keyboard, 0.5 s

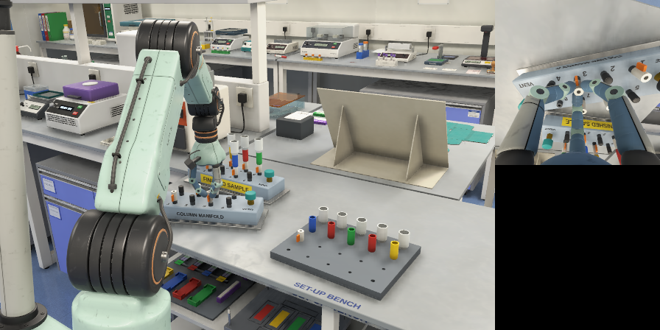R -122 544 1190, -1 100 1, -58 -1 81, 9, tips 0 -11 145, 12 7 146, -10 6 146. Base. Camera 635, -1 37 93, 100 4 0

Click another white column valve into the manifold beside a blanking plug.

> d1 f10 x9 index -1 -1 -1 middle 1 -1 -1
